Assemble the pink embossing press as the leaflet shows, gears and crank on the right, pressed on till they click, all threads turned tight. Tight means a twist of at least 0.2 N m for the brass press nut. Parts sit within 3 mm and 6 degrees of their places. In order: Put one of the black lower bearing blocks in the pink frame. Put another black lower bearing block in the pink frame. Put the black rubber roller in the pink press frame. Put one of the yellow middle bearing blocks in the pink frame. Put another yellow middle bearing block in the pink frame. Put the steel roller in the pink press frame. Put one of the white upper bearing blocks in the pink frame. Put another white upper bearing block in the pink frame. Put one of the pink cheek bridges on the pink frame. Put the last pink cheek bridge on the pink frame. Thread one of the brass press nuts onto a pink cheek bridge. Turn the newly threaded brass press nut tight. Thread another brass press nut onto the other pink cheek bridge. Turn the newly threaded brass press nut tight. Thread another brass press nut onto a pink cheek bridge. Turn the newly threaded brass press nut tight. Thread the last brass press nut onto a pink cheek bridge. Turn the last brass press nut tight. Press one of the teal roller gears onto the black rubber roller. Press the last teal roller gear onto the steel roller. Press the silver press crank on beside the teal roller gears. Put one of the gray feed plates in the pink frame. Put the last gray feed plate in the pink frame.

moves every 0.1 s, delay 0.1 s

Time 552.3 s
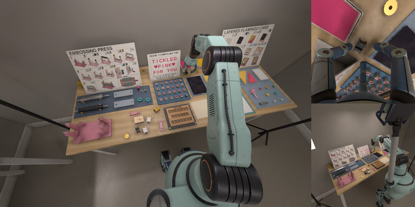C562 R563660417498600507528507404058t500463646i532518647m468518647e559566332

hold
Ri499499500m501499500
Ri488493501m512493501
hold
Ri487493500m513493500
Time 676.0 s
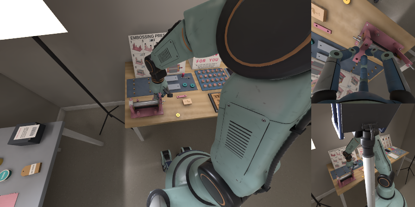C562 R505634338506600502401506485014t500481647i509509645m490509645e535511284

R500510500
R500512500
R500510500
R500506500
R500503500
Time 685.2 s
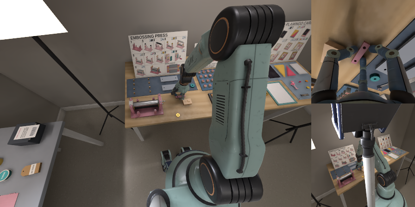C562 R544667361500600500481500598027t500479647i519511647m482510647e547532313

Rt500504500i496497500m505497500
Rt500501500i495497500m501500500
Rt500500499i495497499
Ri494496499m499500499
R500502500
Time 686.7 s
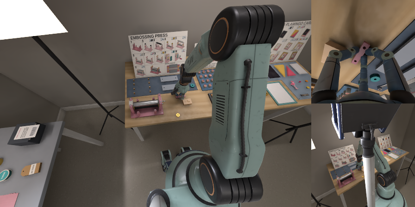C562 R544666361500600500481500598015t500481647i510509645m490509645e547531312

R500462500
R500451499
R500447500
R498448500500502500500
R490455498499506501500
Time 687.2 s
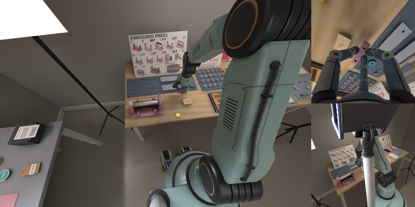C562 R544643361500600501481499598015t500481647i510508645m490509645e548518298

R481464494499511501500
R468476490500518500500
R458487487500524500500
R451493484500528501500
R449496483499529502500
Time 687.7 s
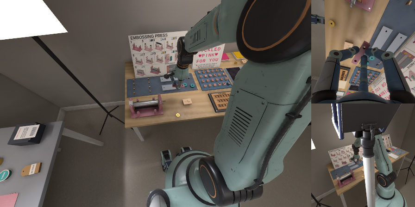C562 R528628356500600501513499599015t500481647i510508645m490509645e543512288

R448497483499530502500
R448497483500530502500
R448497483500530502500
R449497483499530502500
R448497483499530502500
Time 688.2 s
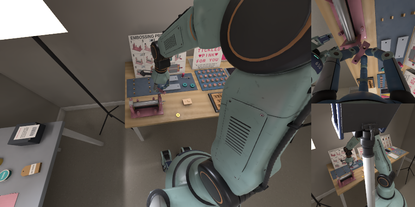C562 R503627347498600502559500581015t500481647i510508645m490509645e537512285

R448497483499530502500
R448497483499530502500
R448498483499530502500
R453500485499527502500
R462504488499522502500
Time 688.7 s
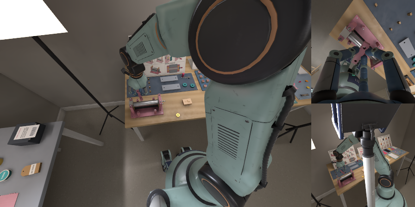C562 R472625336496600502595503532015t500481647i510508645m490509645e524515284

R477509493500514501500
R490513496500506501500
R497510499500502501500
R500507500
hold
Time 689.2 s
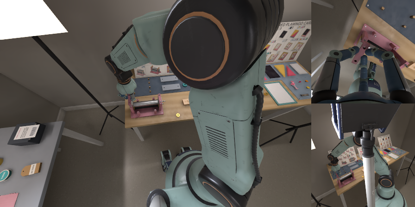C562 R463630333495600502599505515015t500481647i510508645m490509645e520518286

hold
hold
R500505501498500501500
R500510501496501502500
R500511501
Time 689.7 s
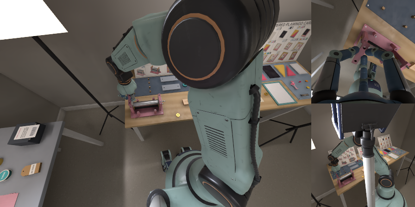C562 R463632333494600500599506514015t500481647i510508645m490509645e519519287

R500510500
R500510499499500500500
R500511500i498496499m502495499
R500509500500500500500
R501506500
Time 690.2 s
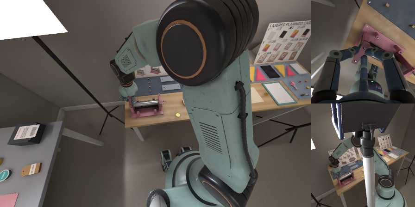C562 R463638333493600497599507514015t500481647i510509645m490509645e517521290

R501503500
R500501500
hold
hold
Rt500506497m502496498
Rt500502499i499499499m501499499
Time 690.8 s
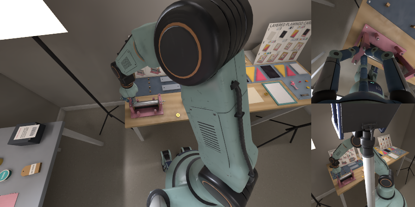C562 R463639333493600498599507514015t500481647i510509646m490509645e517521290

Rt500499500i501501500m499501500
Rt500497500i503502500m497502500
Rt500495500i505502500m495502500
Rt500492500i510504501m490504501
Rt500496499i509503501m491503501
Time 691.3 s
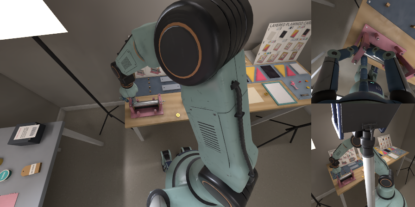C562 R463639333493600498599507514025t500475647i515511646m485511645e517521290

Rt500499499i507502501m493502501
hold
Rt500501500
Ri501500500
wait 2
R500489500t500498500i503501500m497501500
R502477500500498500500
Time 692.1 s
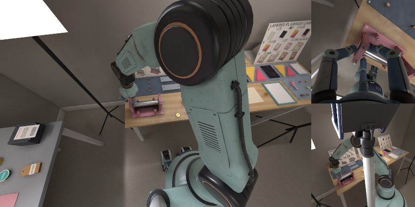C562 R463638333493600498599507514035t500474647i522513647m478513646e518521289

R509471498501491500500i502501500
R519473497501482500500
R535484495502468500500
R547497493503455499500
R552503491503450499500
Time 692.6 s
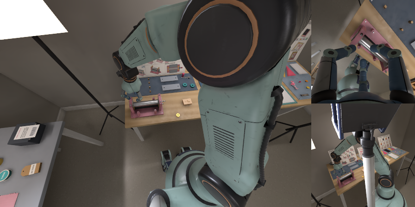C562 R475627332494600499587506549040t500472647i524514647m476514646e529512282

R552503491502449499500
R553503491502449499500
R554504491502449499500
R553504491502449498500
R553503491502448498500
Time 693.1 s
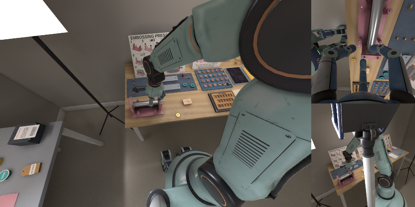C562 R503629327496600499511501599040t500472647i524514647m476514646e541506274

R553503491501448498500
R553504492501449498500
R549508493501453498500
R542514493501460498500
R531526495500470498500
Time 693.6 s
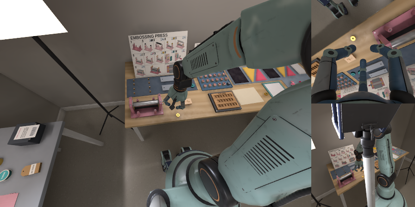C562 R531632323498600500427499569040t500472647i524514647m476514646e548504269

R519538497500482499500
R508547499500491499500
R502549500
R500541500
R500529499
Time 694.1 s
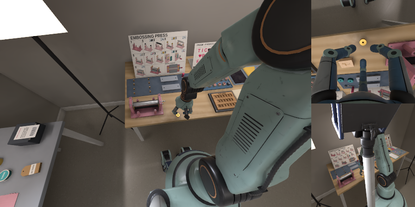C562 R538654322500600499413500549040t500472647i524514647m476514646e545513290

R500515499
hold
R500500500
hold
R500501500
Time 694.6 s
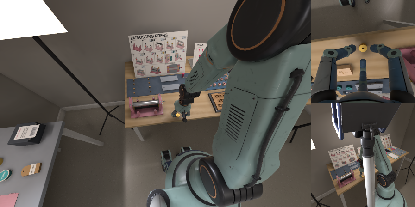C562 R538660322500600500413500549040t500472647i524514647m476514646e544516294

R500507500
R500513500
R500514500
R500511500
R500508500
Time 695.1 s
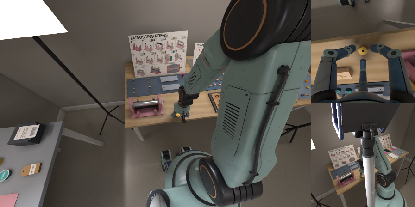C562 R538665322500600500413500549040t500472647i524514647m476514646e543519299

R500505500
R500503500
hold
hold
hold
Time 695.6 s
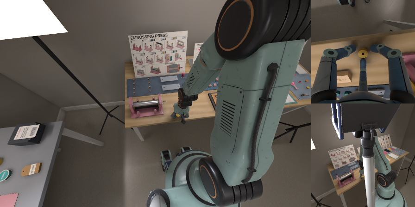C562 R538667322500600500413500549040t500472647i524514647m476514646e543521300

Rt500512500i490494500m510494500
hold
Rt500512500i489494500m510494500
Rt500503498i496497498m504498498
Rt500506496i492495495m508495495
Rt500510494i487492492m513493492
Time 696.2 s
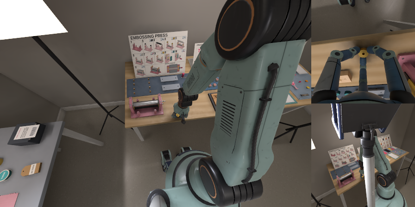C562 R538667322500600500413500549021t500482647i516509647m483509647e543520300

Rt500511495i486492492m514492493
hold
Ri486492492
Ri485492492m513493493
Rt500511495
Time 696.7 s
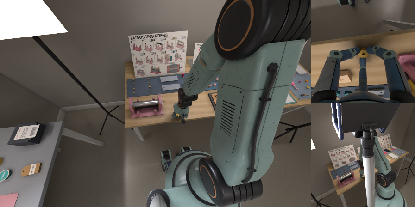C562 R538667322500600500413500549019t500483646i516509646m485508646e543521300

R500494500i484492491m514492492
R500483500
R500470500
R500457500
R500449500
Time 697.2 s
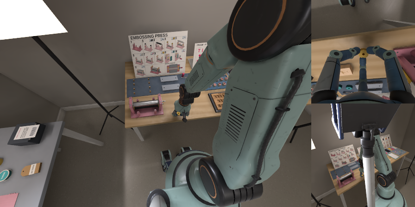C562 R538654322500600500413500549018t500484646i515509646m485508646e545512289

R499446500
R494451501500495500500
R487460504500487500500
R476472506499476500500
R465483509499464500500
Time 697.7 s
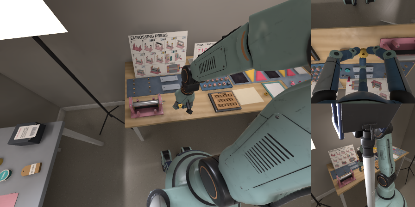C562 R532631323500600501405500531018t500484646i515509646m485508646e548503268

R457491510499456500500i485491492m515494493
R452496510500452500500
R451498510500451500500
R450498511499450501500
R451498511499450501500
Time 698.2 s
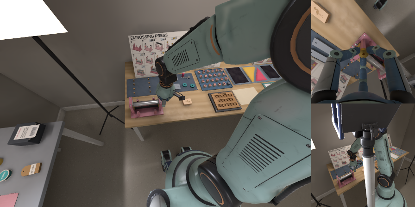C562 R507627328501600500416501446018t500484646i516508646m485509646e541506275

R450499510500449501500
R450499510500449501500
R451498511500450501500
R450498511499450501500i484491491m513492492
R450498511499450501500
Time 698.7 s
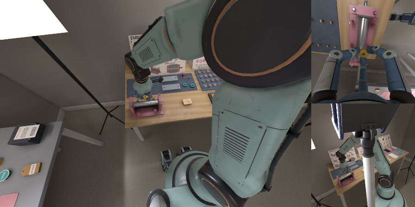C562 R480626333501600500495500400018t500484646i516508646m485509646e527513283

R453501510500453501500
R460504508500458501500
R471508506500469501500
R484512504500483501500
R494512502500494501500
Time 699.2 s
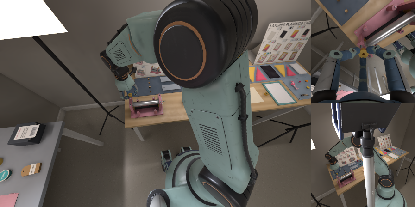C562 R461629337501600500557499418018t500484646i516508646m485508645e516521289

R499508500
R500505500
hold
hold
hold
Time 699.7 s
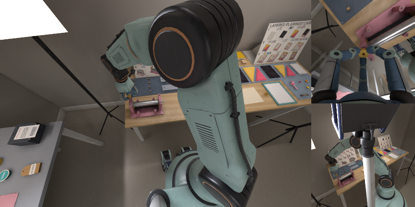C562 R461632337501600500558499418018t500484646i516508646m485508645e515522290

R501501500500500501500i483492490m513493493
R502503500
R502503500500500501500
hold
R500501500
